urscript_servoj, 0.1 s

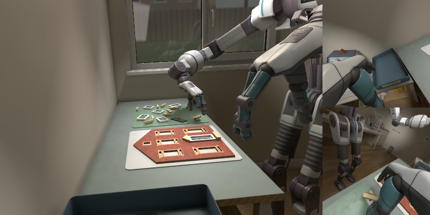R joints 36 62 -51 104 100 -73 -76, 443 -293 73, -10 -1 -99, -24 97 1, 60, tips 22 4 153, 21 115 155, 9 54 92. L joints 32 58 -15 102 52 -73 19, 673 483 282, 0 0 -100, -100 0 0, 119, tips 21 13 152, 30 -130 154, 6 -130 154. Torso joints 568. Base. Camera 977 780 418, -28 -92 -26, -95 30 -5
servoj([0.6215, 1.0764, -0.8900, 1.8096, 1.7448, -1.2756, -1.3309]) # right
rq_move(126) # right
set_thumb([0.022, 0.004, 0.153]) # right
set_index([0.021, 0.115, 0.155]) # right
set_middle([0.009, 0.054, 0.092]) # right
servoj([0.5605, 1.0171, -0.2582, 1.7859, 0.9061, -1.2782, 0.3337]) # left
rq_move(0) # left
set_thumb([0.021, 0.013, 0.152]) # left
set_index([0.030, -0.130, 0.154]) # left
set_middle([0.006, -0.130, 0.154]) # left
set_torso([0.568])
set_base([0.000, 0.000, 0.0000])

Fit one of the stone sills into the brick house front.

servoj([0.6152, 1.0782, -0.8851, 1.8010, 1.7539, -1.2578, -1.2555]) # right
rq_move(142) # right
set_thumb([0.022, 0.009, 0.153]) # right
set_index([0.021, 0.107, 0.155]) # right
set_base([0.000, 0.000, -0.0001])
